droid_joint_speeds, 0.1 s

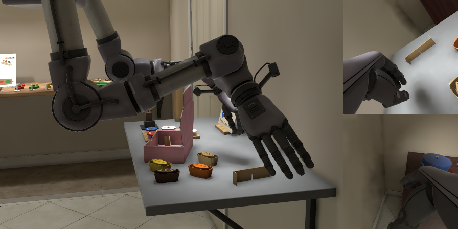R joints 0 2 112 141 87 -80, 481 -301 991, 50 -7 -86, -11 -99 1, 96, tips 15 -12 123, 26 105 124, 5 106 125, -16 106 122, -40 102 103. L joints 14 10 81 42 -70 -74, 531 265 895, 19 7 -98, -44 90 -2, 13, tips 15 -33 125, 22 -61 126, 5 -61 126, -11 -40 66, -27 -38 59. Torso joints 624. Base. Camera 156 -1029 1247, 12 97 -21, 99 -12 -3

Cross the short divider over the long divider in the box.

[0.04, -0.05, -0.03, -0.04, -0.02, -0.01, 0.00, 0.000, 0.000, 0.000, 0.000, 0.000, 0.000, 0.000, 0.000, 0.000, 0.000, 0.000, 0.000, 0.000, 0.000, 0.000, 0.05, 0.03, -0.04, 0.02, 0.00, -0.01, 0.87, 0.000, 0.000, 0.000, 0.000, 0.000, 0.000, 0.000, 0.000, 0.000, 0.000, 0.000, 0.000, 0.000, 0.000, 0.000, 0.000, -0.131, -0.128, -0.46]
